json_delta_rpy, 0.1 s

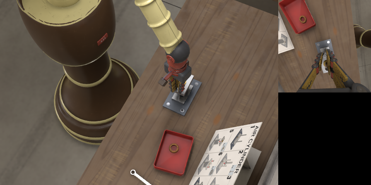R 602 13 141, 1 -1 -100, -100 0 -1, 14. Camera 1104 -602 1767, -34 28 -90, 75 66 -8

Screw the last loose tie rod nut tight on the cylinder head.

{"arm": {"position": {"x": -0.5, "y": 0.6, "z": -0.1}, "rotation": {"roll": 0.3, "pitch": 0.3, "yaw": -4.0}, "grip": 0.22}}
